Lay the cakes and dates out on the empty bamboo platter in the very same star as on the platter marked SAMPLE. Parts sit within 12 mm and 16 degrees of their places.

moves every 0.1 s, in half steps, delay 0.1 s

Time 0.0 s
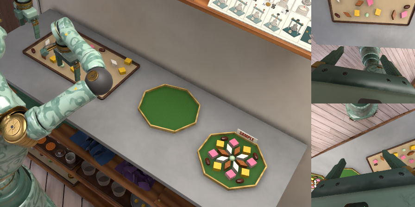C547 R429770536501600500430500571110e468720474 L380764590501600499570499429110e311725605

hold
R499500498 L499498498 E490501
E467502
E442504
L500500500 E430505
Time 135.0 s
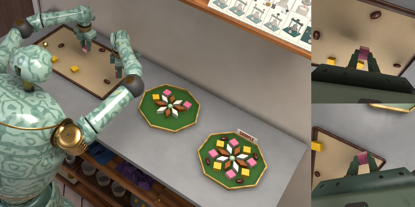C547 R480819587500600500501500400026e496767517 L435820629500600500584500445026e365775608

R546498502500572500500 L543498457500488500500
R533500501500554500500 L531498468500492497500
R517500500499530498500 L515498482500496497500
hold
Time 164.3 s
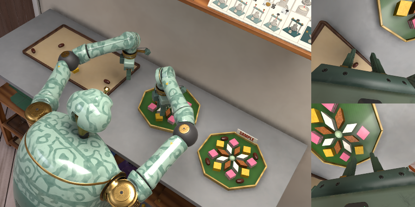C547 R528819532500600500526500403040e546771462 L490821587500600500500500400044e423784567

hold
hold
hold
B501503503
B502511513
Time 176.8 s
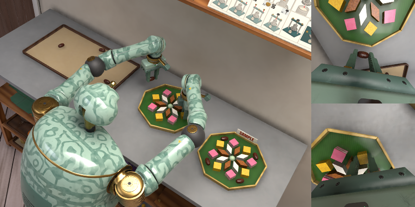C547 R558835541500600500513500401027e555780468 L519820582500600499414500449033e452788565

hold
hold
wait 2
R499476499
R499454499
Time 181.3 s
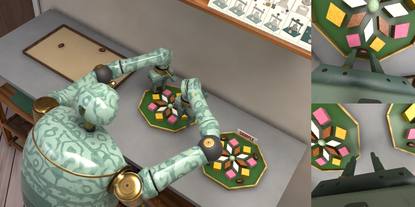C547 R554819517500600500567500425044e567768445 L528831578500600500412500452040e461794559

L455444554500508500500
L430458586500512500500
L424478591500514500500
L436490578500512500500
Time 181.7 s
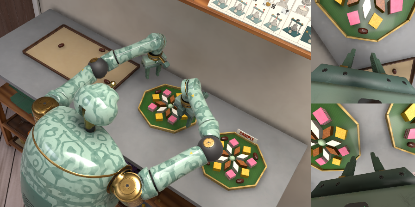C547 R554819517500600500567500425044e567768445 L517821591500600500409500458045e456788563

L462498544500508500500
hold
hold
hold
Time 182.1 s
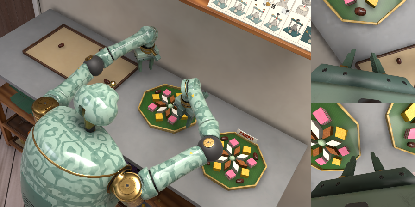C547 R554819517500600500566500425044e567768445 L511820599500600500407500463045e451788566

hold
L499498499 B500506504
B500517511
B499529518
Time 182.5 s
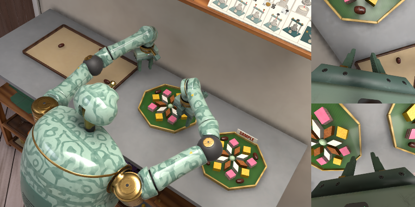C547 R551819520500600500568501426044e564768449 L506820602499600501408500461045e446788568

B499540525
B499549530
B498556535
B498561538
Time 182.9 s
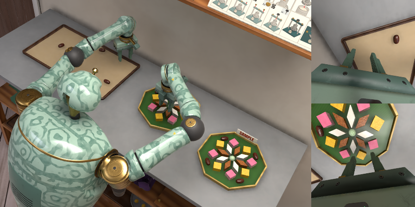C547 R530819541500600500573500432044e552768467 L480820619500600500411500454045e427788579

B498565540
B498564540
B498561538
B498556535
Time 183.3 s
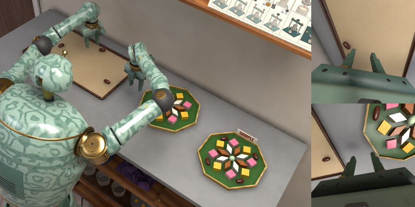C547 R494819571500600500581500441044e526768499 L435821642500600500417500444045e388788595

B498548531
B499540525
B500529518
B500516510
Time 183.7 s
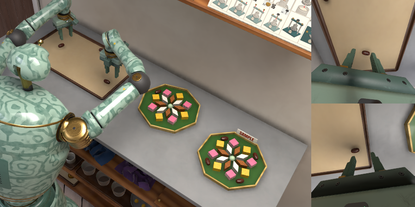C547 R467819588500600500585500448044e503768522 L402820654500600500422500437045e357788604

hold
hold
hold
hold
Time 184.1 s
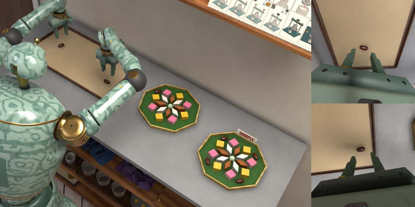C547 R464819590500600500586500449044e498768526 L398820655500600500423500436045e351788606

hold
hold
R494530501 L494530501500502500500
R489560505500498500500 L487560504500504500500
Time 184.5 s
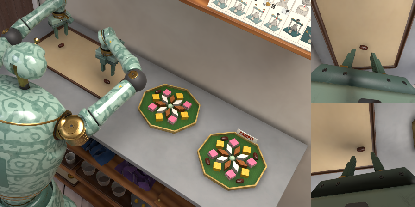C547 R464821590500600500586500449044e499769526 L398822656500600500423500437045e350789606

R489558505 L487560504
R493536504 L490536503500502500500
R496514500 L496514497
R499504498 L499504498
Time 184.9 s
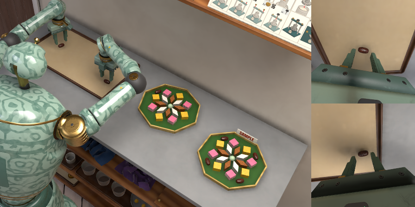C547 R462830592500600500586500450044e499774528 L396832657500600500422500438045e348795606

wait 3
R499498498
hold
R497498499 L497498499
L496498500
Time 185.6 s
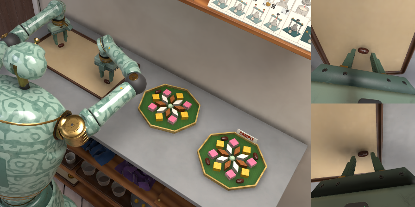C547 R462831591500600500586500450044e499775528 L396832657500600500422500438045e348796606

hold
hold
hold
R498516501500498500500 L499514498
R498532501 L501530497
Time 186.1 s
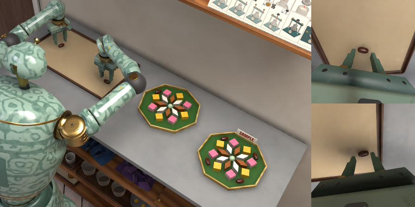C547 R462831592500600500586500450044e499775529 L395832657500600500422500438045e347797606

R500530500 L500528500
R501516497 L500516500
R499506498 L499506498
hold
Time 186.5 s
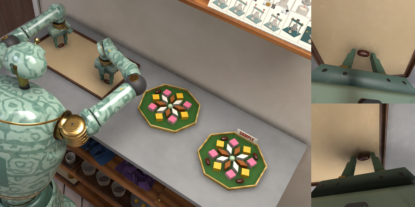C547 R462836592500600500587500450044e499778529 L395838657500600500422500438045e347799606

hold
R499498498500500500497 L499498498499500498497
hold
R499498498502500499497 L499498498500500500497
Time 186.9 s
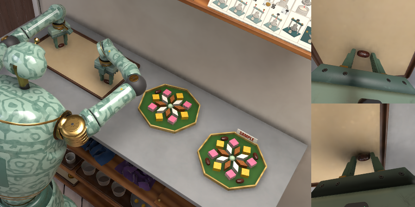C547 R462837592500600500587500450041e499778529 L395838657500600500422500438041e347800606

hold
R500500500500500500497 L499498498500500500497
hold
R499498498500500500497 L500500500500500500497
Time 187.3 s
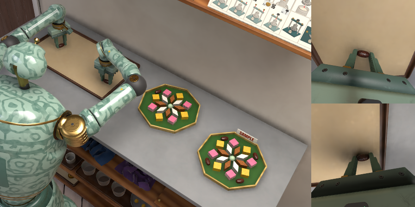C547 R462837592500600500587500450035e499778529 L395838657500600500422500438035e346800606

hold
hold
L499500498500500500497
R499500498500500500497
hold
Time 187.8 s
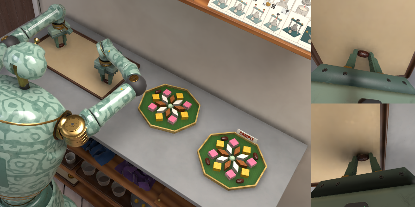C547 R462837592500600500587500451033e499778529 L395838657500600500422500438033e347800606

hold
R500476500 L499478498
R500454500 L499454498
R502438499500504500500 L503436496502496499500
R505434502500510500500 L506432490502486499500
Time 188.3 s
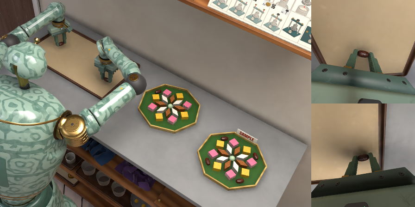C547 R462832592500600500587500450033e499775529 L395834657500600500422500438033e347797606

R512440512500530500500 L519440475501464502500
R521454521499550498500 L534454459501440502500
R530476525499566498500 L545474447500424500500
R534492528500576500500 L551490440499412498500
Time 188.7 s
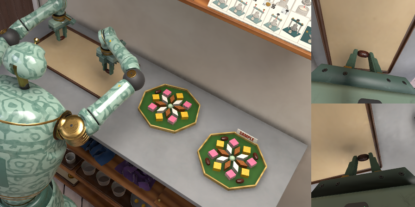C547 R465820594500600500574500433033e496769529 L400821652500600501440500420033e348788606

R534500528500578500500 L553498439500408500500
R532500529499576498500 L552500437500408500500
R535498530501578497500 L553498434501406497500
R535498530502578499500 L553498436501406497500
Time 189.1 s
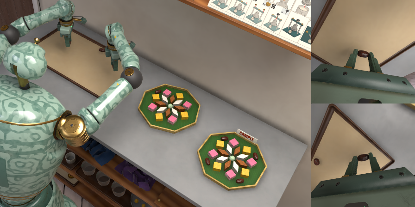C547 R472819601500600499525499403033e494771532 L411820639500600500504500400033e349782606

R534500528502578499500 L553498436499408498500
R534500528501576497500 L553498439499410498500
R527498524499562498500 L542498449500424500500
R519498517500546500500 L532498460500444500500
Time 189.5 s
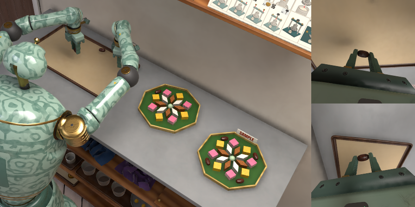C547 R480819608500600500466500406033e490772536 L423820625500600500567500426033e354775603

R511500508502524499500 L516498479499470498500
L505498493
hold
hold
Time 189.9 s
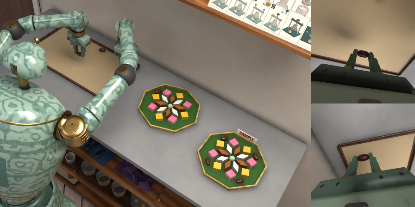C547 R483819610500600500446500416033e487773538 L427820620500600500584500446033e357772601

hold
B500497492
B500492479
B501487464
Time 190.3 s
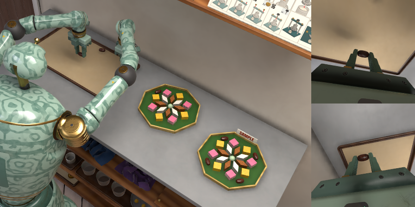C547 R485819608500600500445500416033e488773537 L430820619501600499583499445033e359772601

B501482451
B500478441
B500475434
B501473429
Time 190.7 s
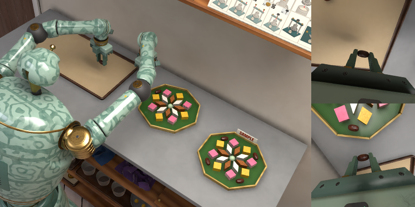C547 R513819585500600500433500426033e503773517 L460820604500600499574499432033e384772599

B501473429
R499498498500502500500 B500475434
B500478441
B500481451
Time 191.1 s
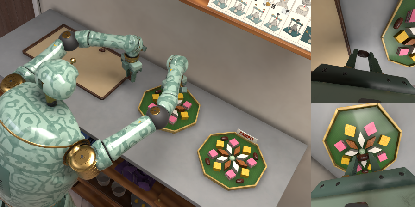C547 R544819548500600500419500442033e520773483 L496820578500600500558500419033e421772588

B501486464
B501492478
hold
hold
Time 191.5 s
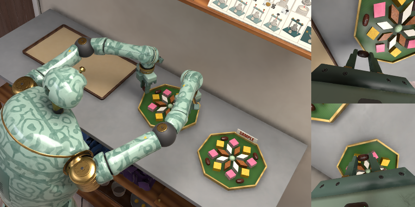C547 R555819529500600500414500450033e526773463 L511820563500600500550500413033e440772579

hold
hold
hold
hold
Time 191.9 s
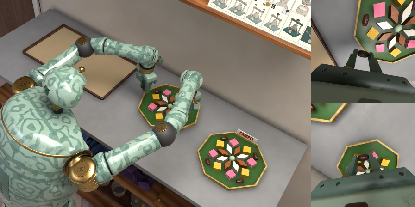C547 R555819529500600500414500450033e527773463 L510820563500600500550500413033e440772579

hold
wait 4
R500498497
hold
hold
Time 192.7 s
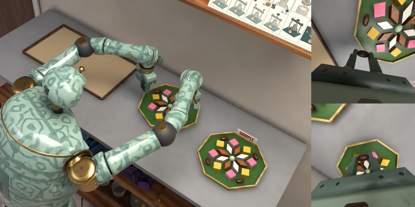C547 R555819529500600500414500450033e526773463 L510820564500600500550500414033e440772579

hold
R500524500
R499550502500502500500
R499562502
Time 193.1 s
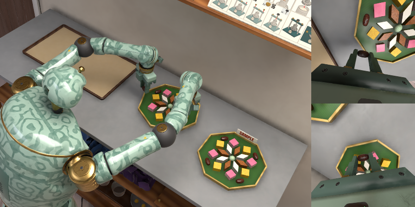C547 R555823529500600500414500450033e527774463 L510820564500600500550500414033e440772579

R498558499
R497546498
R498530499
R500516500
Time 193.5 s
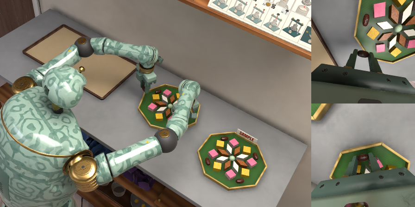C547 R555834530500600500413500450033e529781462 L510820564500600500550500414033e440772579

R498508499500500500509
R498502499
hold
hold
hold
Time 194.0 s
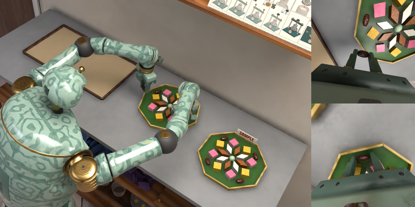C547 R555836530500600500413500450042e529783462 L510820564500600500550500414033e440772579

hold
R498476499
R501454498
R504438495 L500498490
R510434487 L505498476
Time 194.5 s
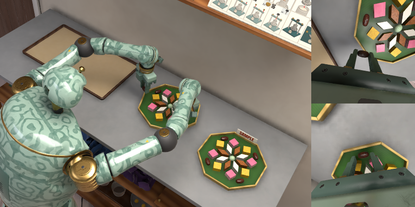C547 R555830529500600500413500450042e529780462 L510820563500600500550500414033e440772579

R534442465 L520498437
R555458444 L530498400
R561478438 L532498394
R550492450 L526498409
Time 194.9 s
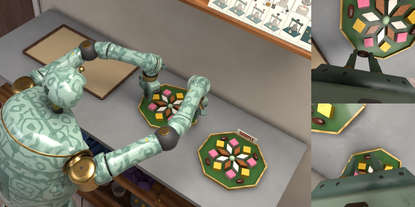C547 R564819521500600500413500450042e529774459 L515820548500600500550500413033e446771572

R526498472 L513498450
L503498482
hold
hold
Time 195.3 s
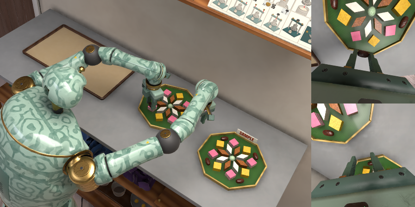C547 R569819516500600500413500450042e530773455 L518820539500600500550500414033e451770564

hold
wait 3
L501500498
hold
hold
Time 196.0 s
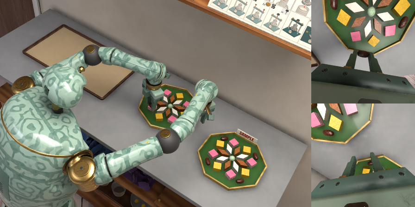C547 R569819516500600500413500450042e530773455 L518820539500600499550500413033e451771564

hold
L497526498501504498500
L494554498501508498500
R500500500 L494566498
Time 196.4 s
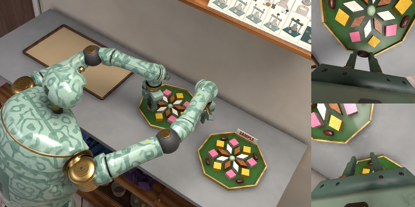C547 R569819516500600500413500450042e530773456 L518826538500600500548500412033e451774566

L497560498
L498546499
L500528500
L500516500
